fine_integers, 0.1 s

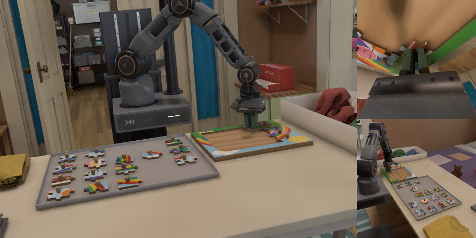R 330 385 31, -2 1 -100, -65 -76 0, 11. Base. Camera 1554 -85 424, -95 16 -26, 19 98 -9
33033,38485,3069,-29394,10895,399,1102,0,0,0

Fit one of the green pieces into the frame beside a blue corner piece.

32991,38392,3026,-29389,10899,373,2702,7,0,1
